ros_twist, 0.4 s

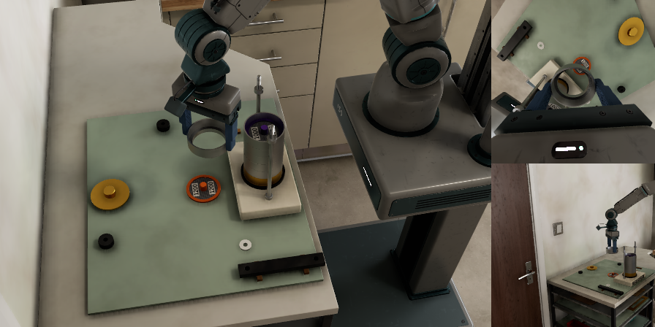R 493 107 210, 0 0 -100, 80 -60 0, 79. Base. Camera 580 893 1059, -13 -63 -76, -98 19 0

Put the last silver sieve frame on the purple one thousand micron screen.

twist: {linear: {x: -0.199, y: -0.063, z: 0.052}, angular: {x: 0.00, y: 0.00, z: 0.00}}
gripper: {position: 0.069}
cmd_vel: {linear: {x: 0.000, y: 0.000}, angular: {z: 0.000}}
